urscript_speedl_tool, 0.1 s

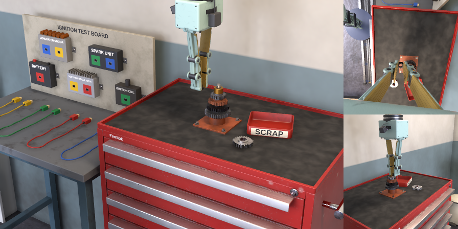R 75 544 1433, 1 100 1, 62 -1 79, 18. Camera 693, 0 41 91, 100 1 0

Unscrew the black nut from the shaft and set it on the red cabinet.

speedl(in_tool([0.065, -0.110, 0.201, 0.00, 0.00, 0.00]), a=5)
rq_move(255)
